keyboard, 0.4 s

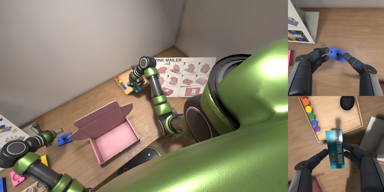R -56 728 505, -5 99 16, 93 -1 37, 36, tips 0 -27 145, 12 26 146, -12 26 147. L -507 709 151, -36 88 31, 80 12 58, 35, tips 0 27 146, 12 -25 147, -12 -25 147. Base. Camera 846, 0 87 49, 100 0 0

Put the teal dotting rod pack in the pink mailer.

R> d49 r5 s84 i1 q2 x15
